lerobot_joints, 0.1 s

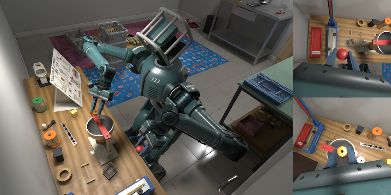R joints 111 24 -89 113 -100 73 62, 447 24 1092, 49 30 -82, 52 -85 0, 29. L joints 140 87 -109 131 -84 87 35, 376 323 1106, 49 -10 -87, -19 -98 1, 32. Torso joints 372. Base. Camera 630 653 1790, -45 -58 -68, -83 55 8
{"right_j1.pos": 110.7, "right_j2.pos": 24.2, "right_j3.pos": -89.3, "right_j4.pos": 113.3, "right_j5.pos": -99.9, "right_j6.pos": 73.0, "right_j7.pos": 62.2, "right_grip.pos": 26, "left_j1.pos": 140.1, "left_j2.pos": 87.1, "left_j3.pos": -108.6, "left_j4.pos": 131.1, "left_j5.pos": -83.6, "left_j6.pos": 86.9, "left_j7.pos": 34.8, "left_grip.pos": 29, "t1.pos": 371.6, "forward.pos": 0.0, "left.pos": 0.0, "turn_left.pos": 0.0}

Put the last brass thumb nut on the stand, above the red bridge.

{"right_j1.pos": 109.9, "right_j2.pos": 15.7, "right_j3.pos": -89.3, "right_j4.pos": 110.0, "right_j5.pos": -101.6, "right_j6.pos": 72.7, "right_j7.pos": 65.5, "right_grip.pos": 0, "left_j1.pos": 140.0, "left_j2.pos": 87.0, "left_j3.pos": -108.6, "left_j4.pos": 131.4, "left_j5.pos": -83.5, "left_j6.pos": 87.0, "left_j7.pos": 35.1, "left_grip.pos": 0, "t1.pos": 371.8, "forward.pos": 0.0, "left.pos": 0.0, "turn_left.pos": 0.0}
